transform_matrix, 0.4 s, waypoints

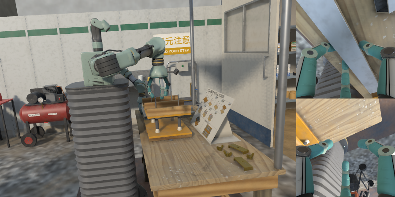R 351 -423 313, 1 0 -100, -82 -57 0, 60, tips 0 -38 146, 32 19 147, -33 19 146. L 311 446 -5, 0 0 -100, 100 2 0, 49, tips 0 40 147, 25 -15 147, -24 -14 147. Base. Camera 195 -1529 537, 8 97 -21, 99 -10 -7
right matrix: 0.567 -0.823 0.005 0.351 -0.823 -0.567 -0.002 -0.423 0.004 -0.003 -1.000 0.313; gripper: 0.060; thumb: 0.000 -0.038 0.146; index: 0.032 0.019 0.147; middle: -0.033 0.019 0.146
left matrix: -0.017 1.000 -0.002 0.311 1.000 0.017 0.000 0.446 0.000 -0.002 -1.000 -0.005; gripper: 0.049; thumb: 0.000 0.040 0.147; index: 0.025 -0.015 0.147; middle: -0.024 -0.014 0.147
base: 0.000 0.000 0.000

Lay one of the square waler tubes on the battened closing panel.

right matrix: 0.567 -0.823 0.005 0.351 -0.823 -0.567 -0.001 -0.423 0.004 -0.004 -1.000 0.313; gripper: 0.059; thumb: 0.000 -0.038 0.147; index: 0.033 0.019 0.147
left matrix: -0.017 1.000 -0.001 0.312 1.000 0.017 0.000 0.446 0.000 -0.001 -1.000 -0.005; gripper: 0.031; thumb: 0.000 0.039 0.147; index: 0.027 -0.015 0.146; middle: -0.014 -0.008 0.147
